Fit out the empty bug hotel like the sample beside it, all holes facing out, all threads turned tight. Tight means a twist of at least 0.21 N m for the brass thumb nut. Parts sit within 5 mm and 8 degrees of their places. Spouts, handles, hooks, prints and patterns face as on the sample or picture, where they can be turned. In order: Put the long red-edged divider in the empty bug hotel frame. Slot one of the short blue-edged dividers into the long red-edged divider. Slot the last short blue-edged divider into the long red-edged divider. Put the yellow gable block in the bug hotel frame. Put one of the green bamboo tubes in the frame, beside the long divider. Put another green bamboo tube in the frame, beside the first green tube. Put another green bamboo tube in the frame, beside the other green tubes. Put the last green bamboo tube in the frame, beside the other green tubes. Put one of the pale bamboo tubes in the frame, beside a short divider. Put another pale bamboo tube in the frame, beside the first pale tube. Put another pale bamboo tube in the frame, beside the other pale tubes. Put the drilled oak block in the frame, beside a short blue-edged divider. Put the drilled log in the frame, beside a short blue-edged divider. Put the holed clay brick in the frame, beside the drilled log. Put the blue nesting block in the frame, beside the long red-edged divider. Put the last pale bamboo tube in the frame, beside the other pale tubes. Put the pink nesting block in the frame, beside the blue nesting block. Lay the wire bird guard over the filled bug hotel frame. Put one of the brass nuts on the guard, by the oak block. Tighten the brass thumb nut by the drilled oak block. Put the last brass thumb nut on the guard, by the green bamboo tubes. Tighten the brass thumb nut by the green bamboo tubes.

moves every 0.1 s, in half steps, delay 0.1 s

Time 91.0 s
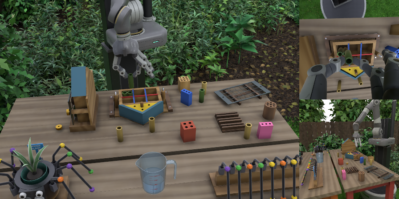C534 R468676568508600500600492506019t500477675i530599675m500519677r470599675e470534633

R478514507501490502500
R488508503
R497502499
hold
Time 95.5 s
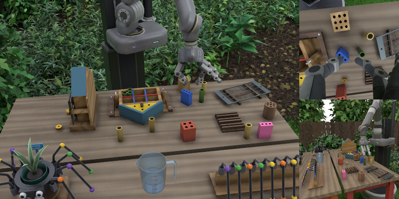C534 R545689567506600499600494494032t500471675i530624657m500527678r470624657e510545623

R545508499501502497500
R522504497
R503502498499500498500
R499498498
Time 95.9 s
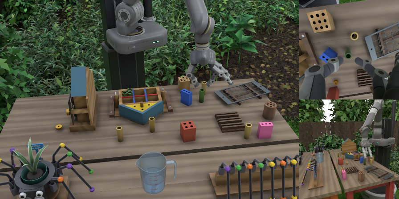C534 R554690566506600500600494492032t500471675i530624657m500527678r470624657e514548623

hold
hold
hold
R500516500t500499500m500501500
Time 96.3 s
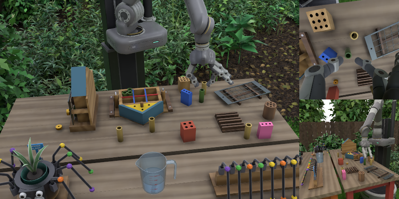C534 R554690566507600499599493493032t500471675i530624657m500527678r470624657e514547623

R500530500
R500532500
R498526501
R498518501e512508492
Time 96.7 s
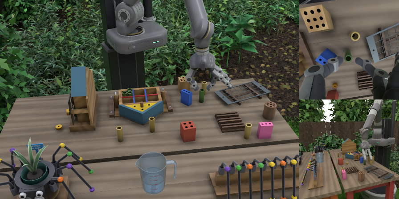C534 R554696566506600499600494492034t500471675i530624657m500528678r470624657e517550620

R500514500e509506496
R500508500e505504497
Re500502500
hold
